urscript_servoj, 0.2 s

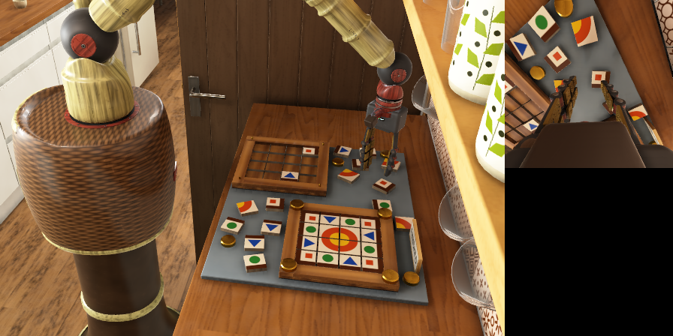R joints 0 47 26 61 0 46 -49, 753 4 75, -1 0 -100, 76 -65 -1, 52. Torso joints 417. Base. Camera 385 -1160 843, 2 83 -55, 100 -2 0
servoj([-0.0040, 0.8289, 0.4487, 1.0569, 0.0021, 0.8113, -0.8605])
rq_move(155)
set_torso([0.417])
set_base([0.000, 0.000, 0.0000])

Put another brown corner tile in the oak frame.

servoj([0.0187, 0.8847, 0.4232, 0.9996, 0.0016, 0.8303, -0.8219])
set_base([0.000, 0.000, -0.0002])
